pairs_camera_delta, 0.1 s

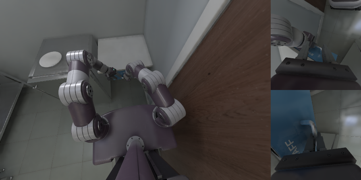R -86 -145 1028, -8 -6 99, 15 99 7, 12. L -164 -122 863, 54 29 79, -83 35 43, 44. Base. Camera 916, 0 -43 -90

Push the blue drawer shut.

R: position x=-1 y=-5 z=+4 rotation rx=+0.5 ry=-0.4 rz=+1.3 grip=+18 | L: position x=+0 y=+0 z=+1 rotation rx=-0.1 ry=+0.0 rz=+0.0 | base forward=+0 left=+0 turn_left=+0.0
